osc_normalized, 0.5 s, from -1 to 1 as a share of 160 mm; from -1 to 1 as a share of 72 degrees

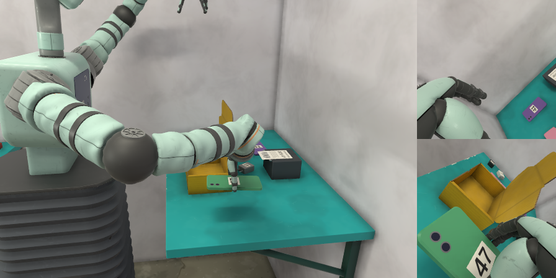R 505 -199 126, 0 0 -100, 15 99 0, 67, tips 12 3 104, 17 81 105, 3 82 105. L 455 310 587, 0 0 -100, -100 0 0, 81, tips 13 10 103, 18 -89 104, 3 -89 105. Base. Camera 319 -934 541, 15 92 -36, 99 -16 0

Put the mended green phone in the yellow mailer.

[0.041, 0.047, -0.002, 0.000, 0.002, 0.012, -0.28, 0.000, 0.000, 0.000, 0.000, 0.000, 0.000, 0.000, 0.000, 0.000, 0.003, -0.002, -0.001, 0.000, 0.000, 0.000, -1.00, 0.000, 0.000, 0.000, 0.000, 0.000, 0.000, 0.000, 0.000, 0.000, -0.020, 0.010, -0.018]
